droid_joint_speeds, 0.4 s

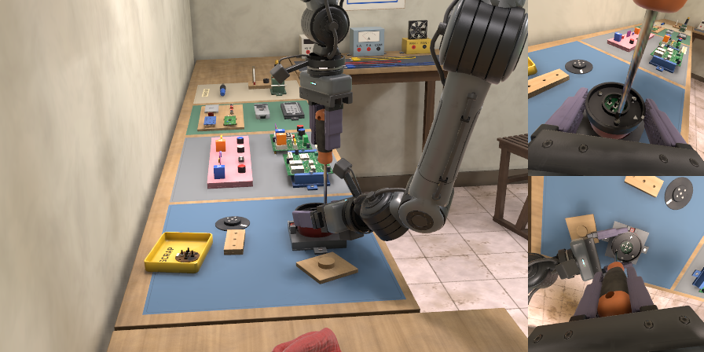R joints 83 -8 -125 91 -57 -7 -18, 331 57 210, 0 -1 -100, 46 -89 1, 33. L joints 28 25 -116 58 42 21 -124, 343 37 57, 43 -85 -31, -89 -45 0, 81. Torso joints 669. Base. Camera 505 1181 544, -5 -94 -33, -100 6 -4

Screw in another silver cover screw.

[0.02, -0.01, -0.01, 0.03, 0.00, -0.02, -2.20, 0.79, 0.01, 0.01, -0.01, 0.03, 0.00, -0.02, -0.01, 0.24, -0.005, 0.000, 0.000, 0.000]
